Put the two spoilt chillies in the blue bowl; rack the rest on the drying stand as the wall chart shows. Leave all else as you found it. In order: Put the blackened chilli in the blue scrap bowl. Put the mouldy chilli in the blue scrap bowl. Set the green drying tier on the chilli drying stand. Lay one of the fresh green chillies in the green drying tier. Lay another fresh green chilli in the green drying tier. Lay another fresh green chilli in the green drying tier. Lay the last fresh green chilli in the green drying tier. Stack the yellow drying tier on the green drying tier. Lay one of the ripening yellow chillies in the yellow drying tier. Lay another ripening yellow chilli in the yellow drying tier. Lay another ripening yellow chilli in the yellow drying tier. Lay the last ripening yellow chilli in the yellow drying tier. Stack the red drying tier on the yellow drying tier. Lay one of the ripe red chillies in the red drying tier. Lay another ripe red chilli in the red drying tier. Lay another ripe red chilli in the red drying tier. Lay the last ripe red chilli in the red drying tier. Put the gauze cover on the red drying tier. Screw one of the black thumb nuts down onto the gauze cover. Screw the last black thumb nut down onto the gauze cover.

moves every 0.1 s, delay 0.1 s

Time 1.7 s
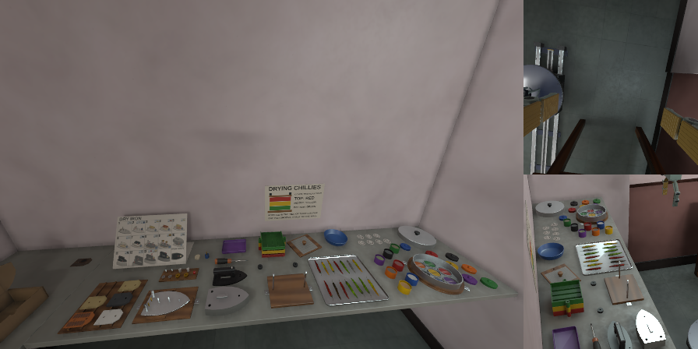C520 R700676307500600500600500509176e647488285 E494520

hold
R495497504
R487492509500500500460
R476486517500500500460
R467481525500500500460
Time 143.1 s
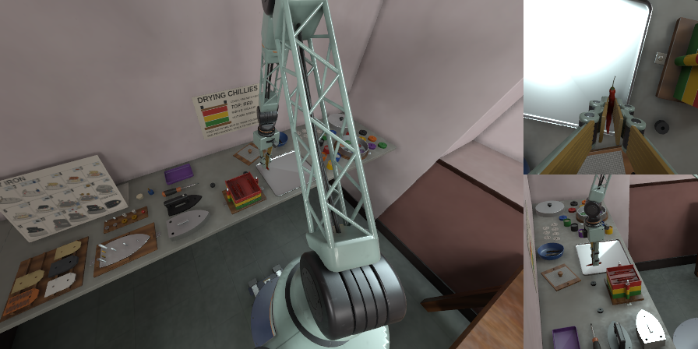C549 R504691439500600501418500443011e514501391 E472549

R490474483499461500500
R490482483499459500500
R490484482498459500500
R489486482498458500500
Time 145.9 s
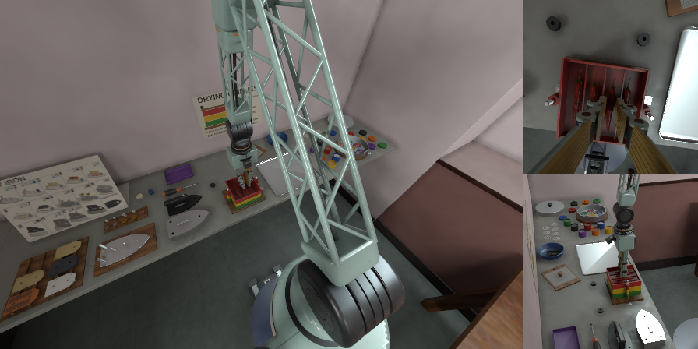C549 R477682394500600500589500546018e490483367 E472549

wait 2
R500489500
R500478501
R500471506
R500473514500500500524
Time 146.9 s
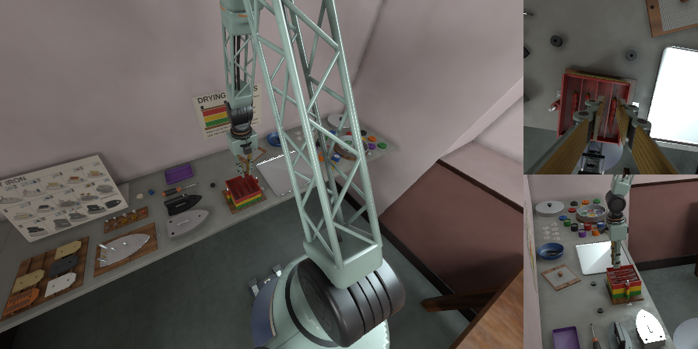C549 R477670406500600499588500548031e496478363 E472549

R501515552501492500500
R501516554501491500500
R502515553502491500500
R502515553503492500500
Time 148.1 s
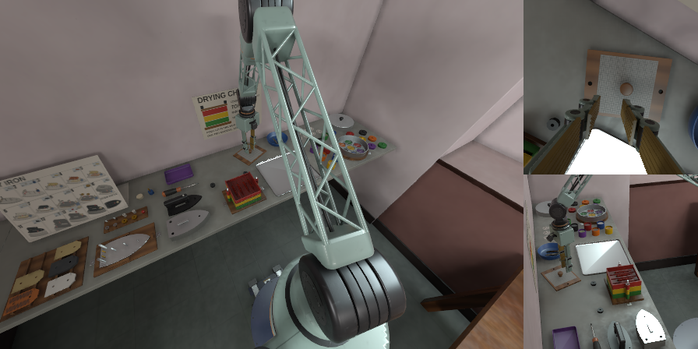C549 R479689475500600497566502575042e500517400 E472549

R501505515
hold
hold
hold
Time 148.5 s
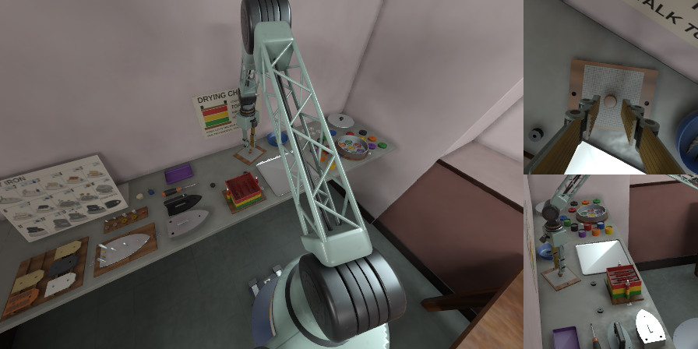C549 R479691482500600499565501576042e501523403 E472549

R500510500
R499519499
R499522500500499500500
R500516500
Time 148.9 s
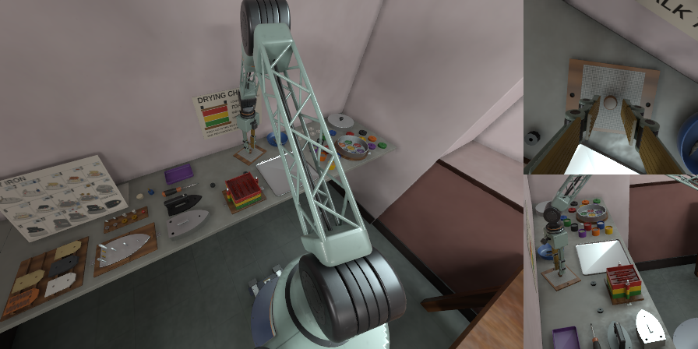C549 R479695482500600500565500576042e500525404 E472549

R500508500
hold
hold
R500500500500500500474
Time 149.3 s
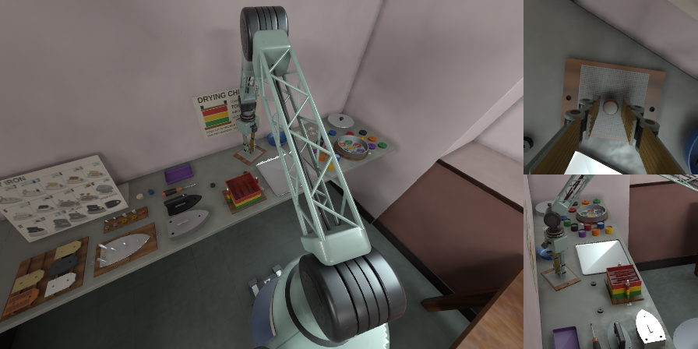C549 R478700482500600500564500576042e500528406 E472549

hold
hold
hold
hold
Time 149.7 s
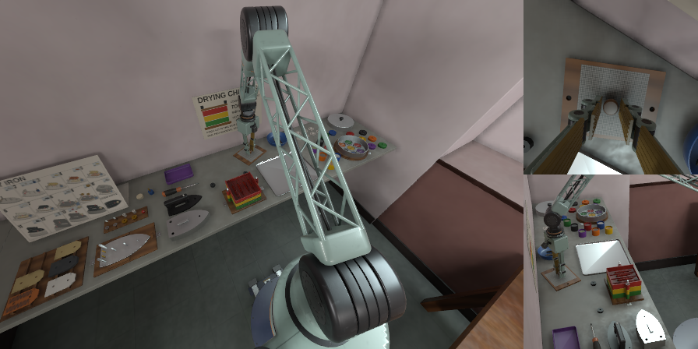C549 R478700482500600500564500576028e499528406 E472549

hold
hold
hold
R500489499
R500477497
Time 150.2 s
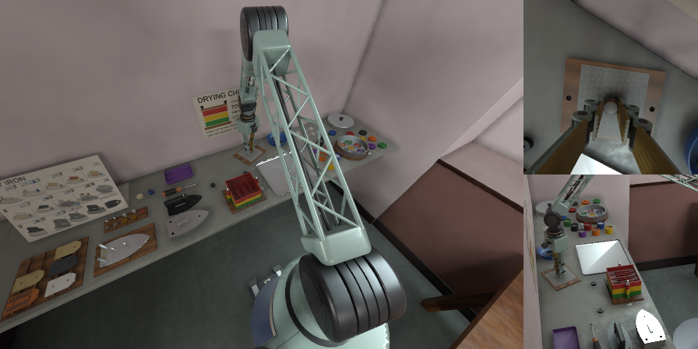C549 R478699482500600500564500576026e500528406 E472549

R500462491500501500500
R499456483500502500500
R498457470499504500500
R498463461498505500500
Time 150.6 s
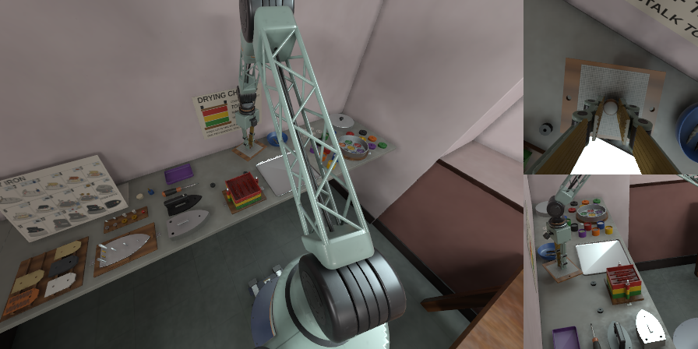C549 R478683477500600502566499575026e501515399 E472549

R497471455498506499500
R497476450497507499500
R496482448497508499500
R497486447497508500500
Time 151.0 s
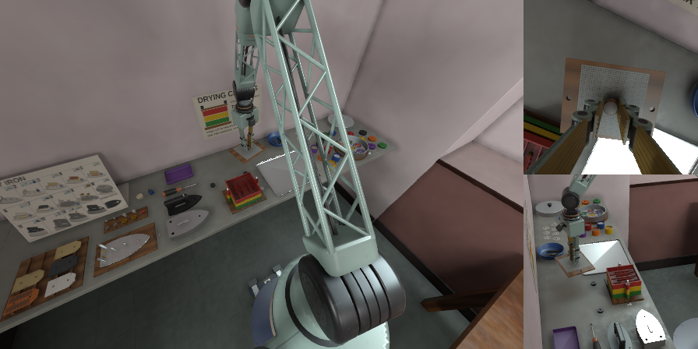C549 R477671456500600502574499568026e500497385 E472549

R497488447497507500500
R497488447498507500500
R497488446498508500500
R497488446497508499500
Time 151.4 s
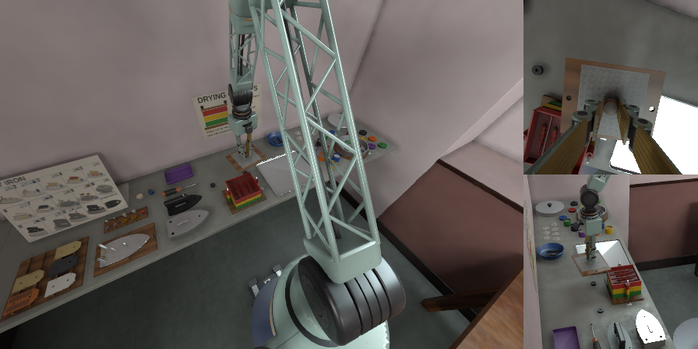C549 R475665433499600503581499559026e499484372 E472549

R497488447497507499500
R497489446497507500500
R497490446497506500500
R497493448497504500500
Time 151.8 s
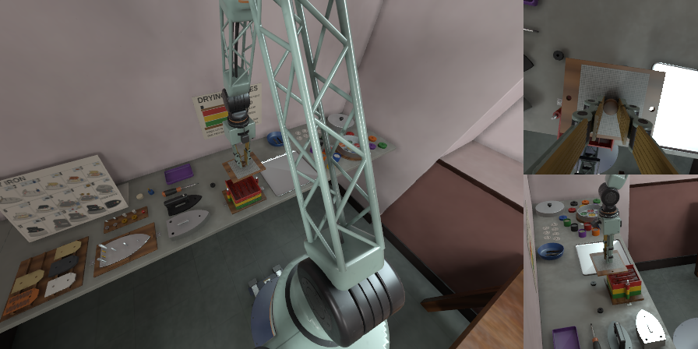C549 R474660409500600502587499549026e497473358 E472549

R497506458498503500500
R498518469
R499520484
R500514494
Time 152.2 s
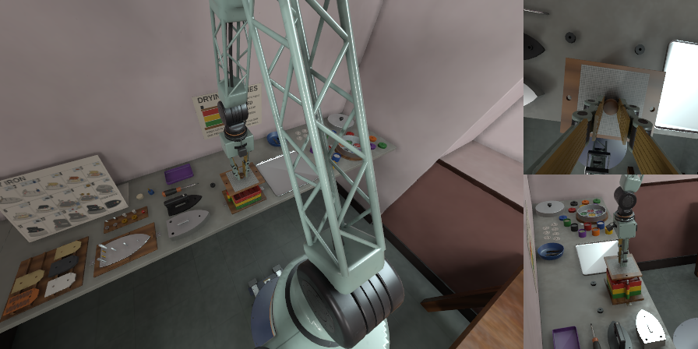C549 R473663394500600502589499546026e494469351 E472549

R500507499498500500500
hold
hold
hold
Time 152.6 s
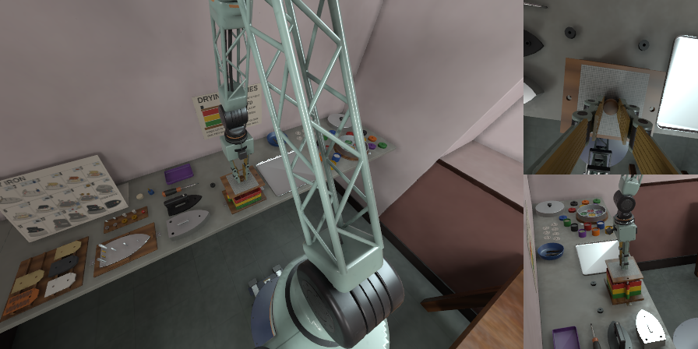C549 R473667392500600499589500546026e493472355 E472549

R500500500
R500502500
R500504500
R499505500
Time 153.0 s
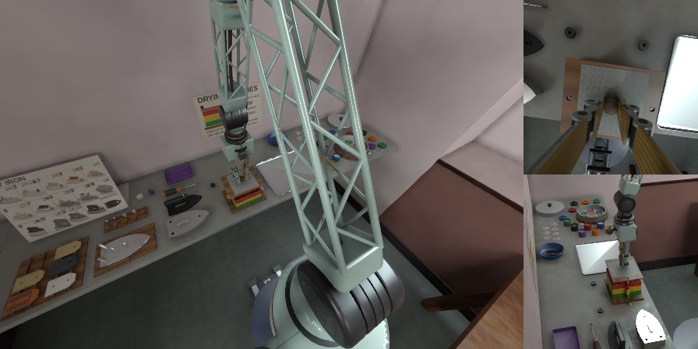C549 R473667392500600500589500546026e492472355 E472549

R500504500
R500504500
R500504500
R500503500
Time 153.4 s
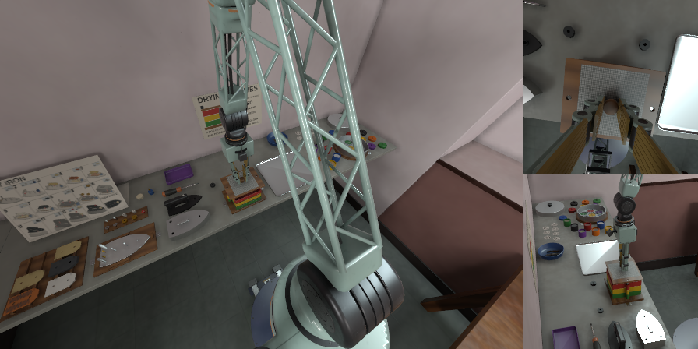C549 R473669392500600500589500546026e491474356 E472549

R500501500
hold
hold
R500504500
R500509500
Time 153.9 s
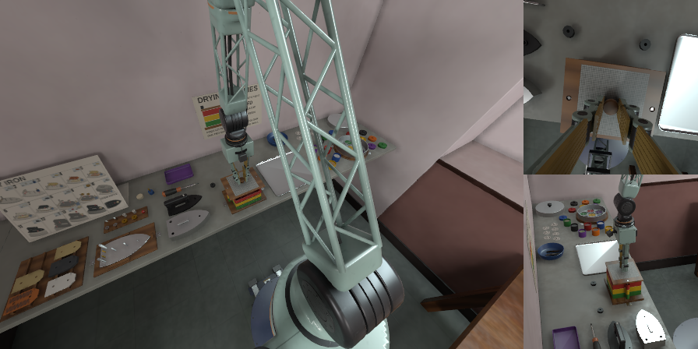C549 R473670392500600500589500546026e491474357 E472549

R500509500
R500505500
hold
hold
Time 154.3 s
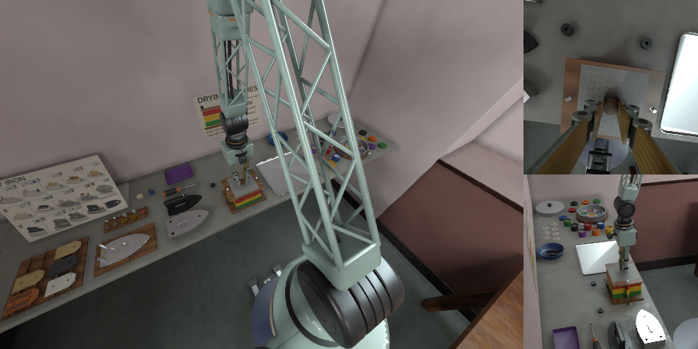C549 R473673392500600500589500546026e490477359 E472549

R500500500
hold
R500500500500500500514
hold
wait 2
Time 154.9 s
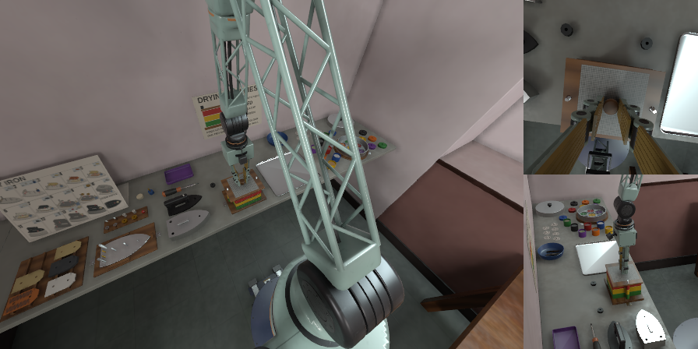C549 R473673392500600500589500546034e490477360 E472549

hold
hold
R500490500
R499479500
R495472501
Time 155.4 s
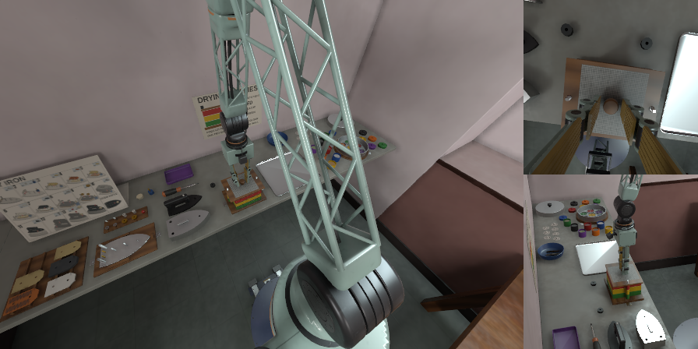C549 R473672392500600500589500546040e491475358 E472549

R488474505500500500504
R475489510
R462506514
R455518517
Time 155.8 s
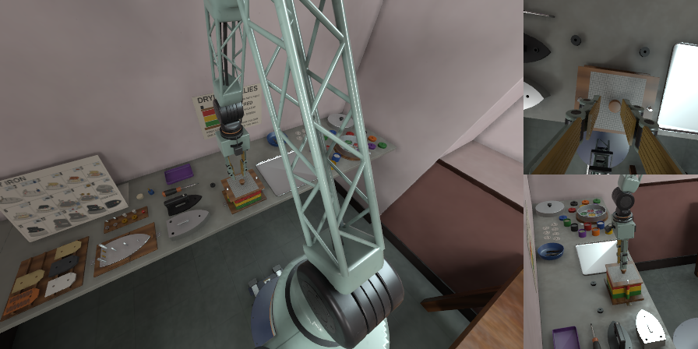C549 R467662395500600500589500546041e491470352 E472549

R454521516
R454522516
R454524517
R456527516
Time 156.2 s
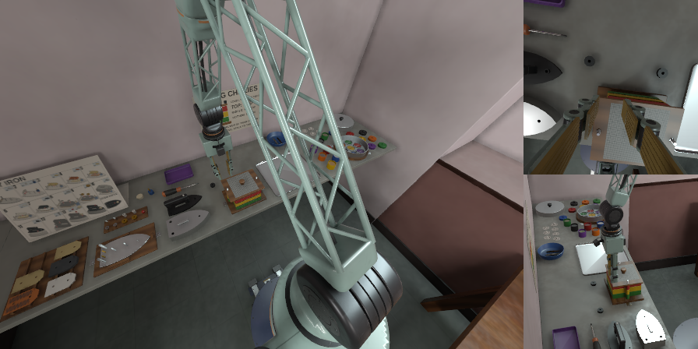C549 R447670401501600499589499546044e476481357 E472549

R459531515
R465537513
R473541510
R484536506
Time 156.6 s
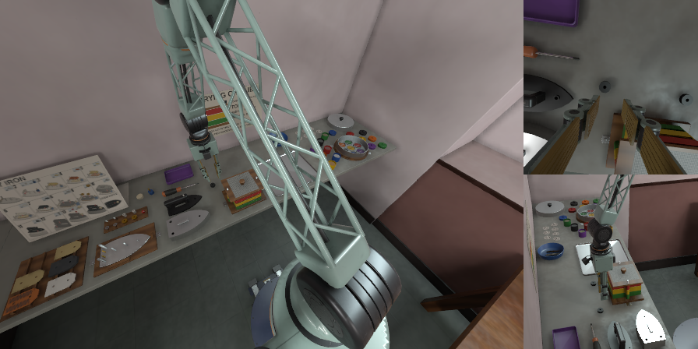C549 R430684408502600498589499546044e462496364 E472549

R493527503
R499514501
R500504500
hold
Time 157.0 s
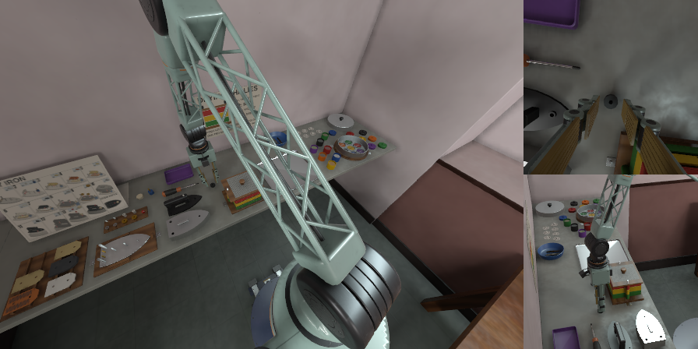C549 R425696410501600499589500546044e457505369 E472549

hold
R500509500
R500516500
R500517501
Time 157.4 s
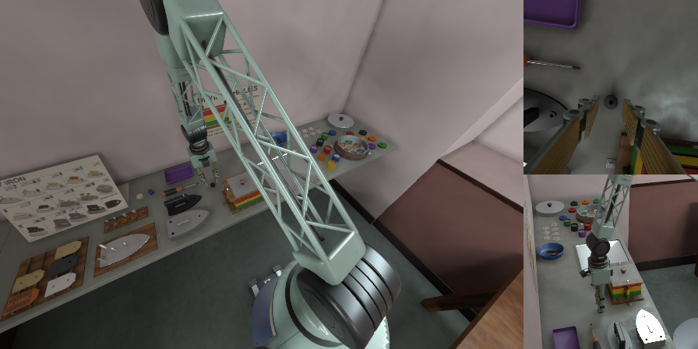C549 R425697410500600500589500546044e456506370 E472549

R500512500
R500506500
hold
hold
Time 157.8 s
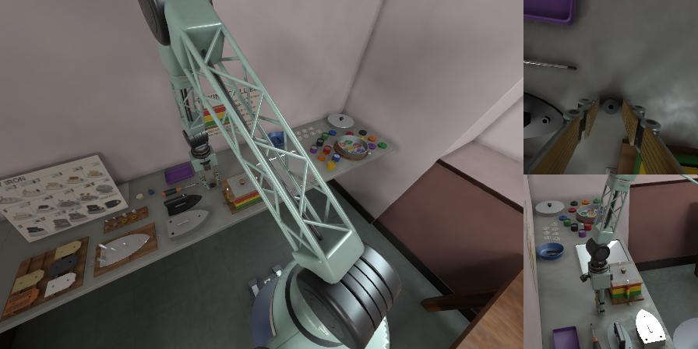C549 R425703410500600500589500546044e455510372 E472549

R500500500500500500476
hold
hold
hold
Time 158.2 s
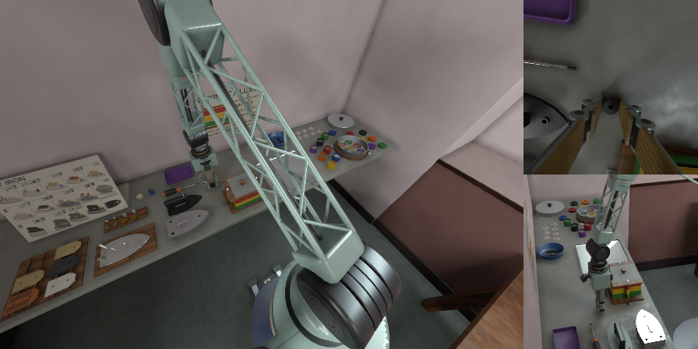C549 R425703410500600500589500546028e455510372 E472549

hold
hold
hold
R500500500500500500490
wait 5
R500490500
R501479499500497500500
R503467497500485500500
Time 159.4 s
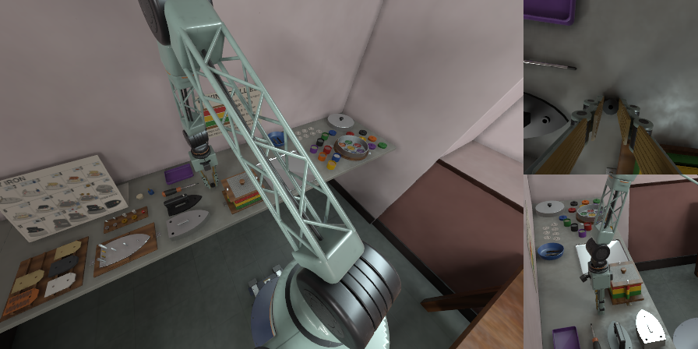C549 R425701410500600500589500546028e456509371 E472549

R504462496500472500500
R506466495499465499500
R507474494499462499500
R507481493499461499500
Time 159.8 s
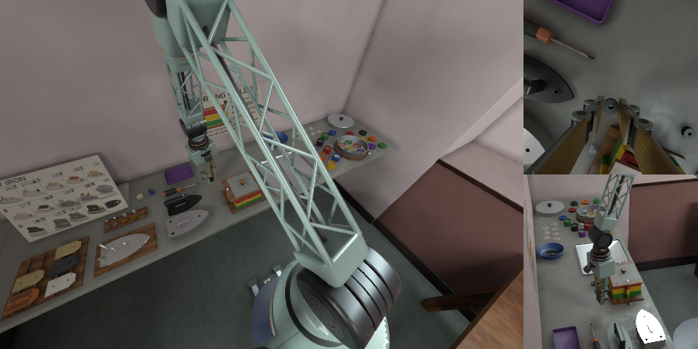C549 R427686408499600501566500575028e461497365 E472549

R508481492499460499500
R509483492500460499500
R511484491500461500500
R512486489499461500500
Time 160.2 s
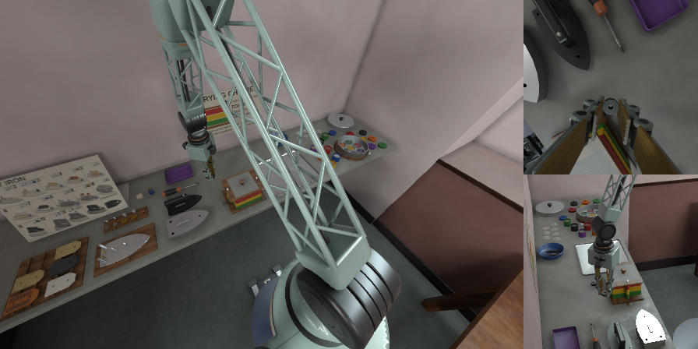C549 R430678405500600501511499599028e465489359 E472549

R512487489499461499500
R513488488499460499500
R514488488499460499500
R514490487499461499500
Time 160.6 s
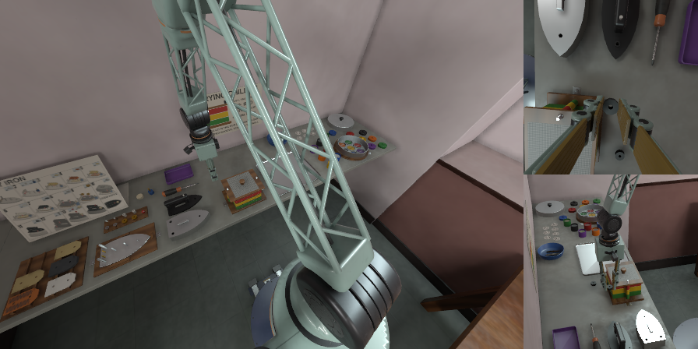C549 R436672400500600500451499587028e470483355 E472549

R514492487500461499500
R515492487500461499500
R515491487499461500500
R515491486499460499500
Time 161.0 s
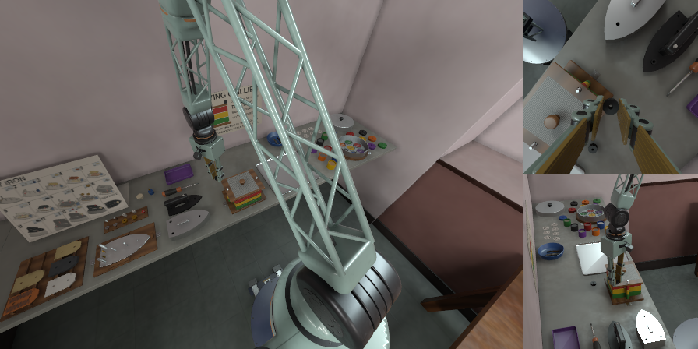C549 R441668395500600501414499550028e474477351 E472549

R517492483499461499500
R519495482499464499500
R520504482499473499500
R516512485499483500500
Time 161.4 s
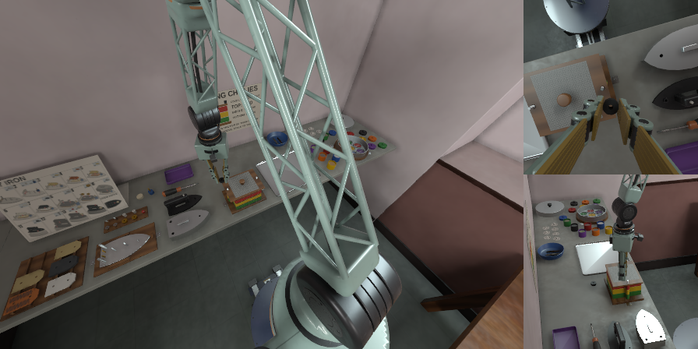C549 R450664387500600501401500486028e479472347 E472549

R509514491499492499500
R504511497499497499500
R500507500
hold
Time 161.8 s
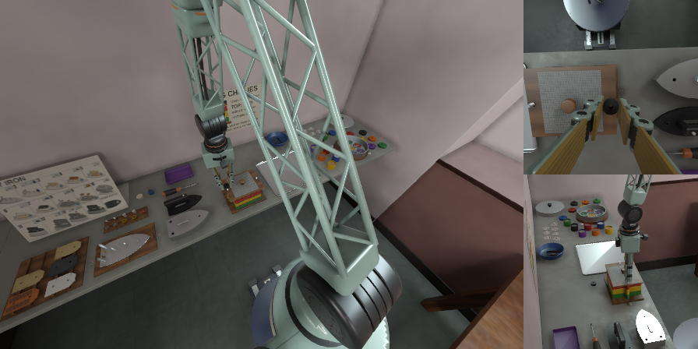C549 R455669382500600500405500470028e479474349 E472549

hold
hold
hold
R500502501
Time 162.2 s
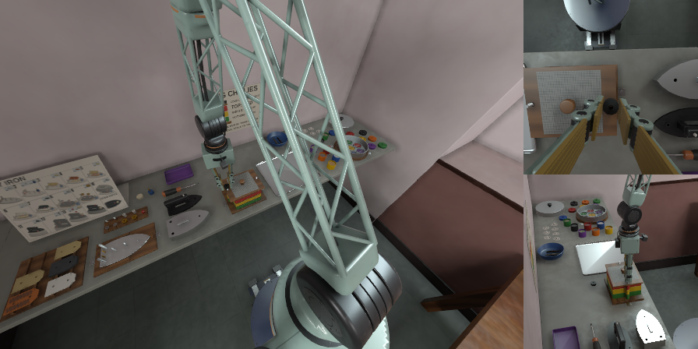C549 R454670382500600500405500470028e478475350 E472549

R500504501
R500505501
R500504500
R500504500
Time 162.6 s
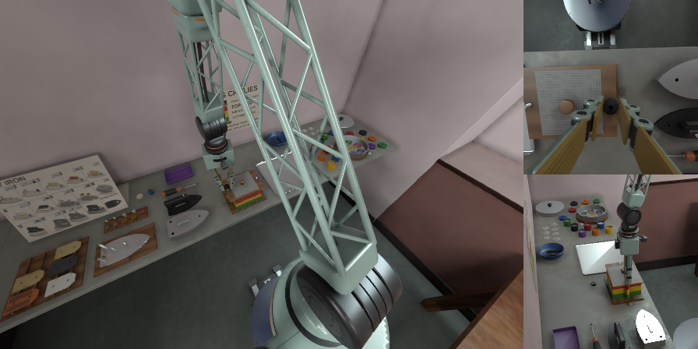C549 R454671383500600499405500470028e477476351 E472549

R500504500
R500504500
R500503500
R500503500
